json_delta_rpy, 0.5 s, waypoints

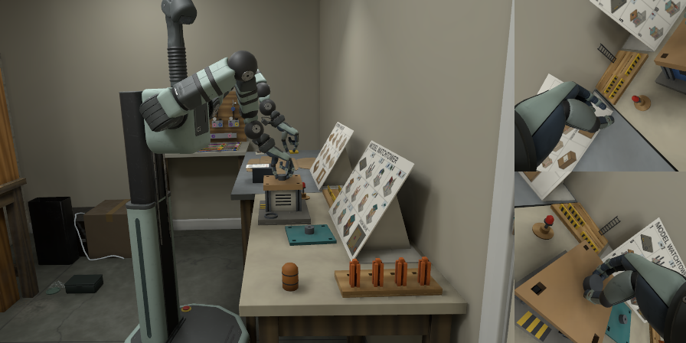R 420 33 939, 1 0 -100, 98 20 1, 26, tips 14 19 105, 20 57 105, 5 57 105, -8 36 47. L 424 252 1002, -1 1 -100, -100 1 1, 7, tips 12 -25 105, 13 -54 105, 6 -37 63, -8 -34 55. Base. Camera 627 -1349 1267, -21 95 -22, 98 21 -4

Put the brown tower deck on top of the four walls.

{"right": {"position": {"x": -0.2, "y": 0.1, "z": -5.3}, "grip": 0.34, "thumb": {"thumb_x": -0.1, "thumb_y": -1.1, "thumb_z": 0.0}, "index": {"index_x": 0.0, "index_y": 1.1, "index_z": 0.0}, "middle": {"middle_x": 0.0, "middle_y": 1.0, "middle_z": -0.1}, "ring": {"ring_x": 0.0, "ring_y": -1.4, "ring_z": 0.4}}, "left": {"position": {"x": -0.1, "y": 0.2, "z": 0.1}, "thumb": {"thumb_x": 0.0, "thumb_y": 0.4, "thumb_z": 0.0}, "index": {"index_x": -0.1, "index_y": 0.0, "index_z": 0.0}, "middle": {"middle_x": -0.1, "middle_y": 0.2, "middle_z": -0.7}, "ring": {"ring_x": 0.0, "ring_y": 0.0, "ring_z": 0.1}}, "base": {"forward": 0.1, "left": -0.1, "turn_left": 0.0}}
